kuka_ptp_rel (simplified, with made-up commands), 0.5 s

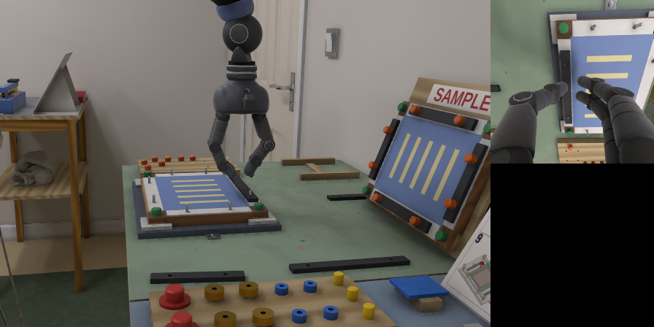R joints 115 26 -118 106 -68 17 -19, 743 -87 90, 1 0 -100, -99 -13 -1, 15, tips 0 -20 176, 15 19 178, -15 18 178. Torso joints 624. Base. Camera 721 -1116 339, 3 97 -23, 100 -2 3

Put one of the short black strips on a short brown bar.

PTP_REL {A1 0.29, A2 7.61, A3 -0.16, A4 4.17, A5 -2.35, A6 -2.02, A7 16.64}
GRIP(15.9)
SET_torso({t1 0.9})
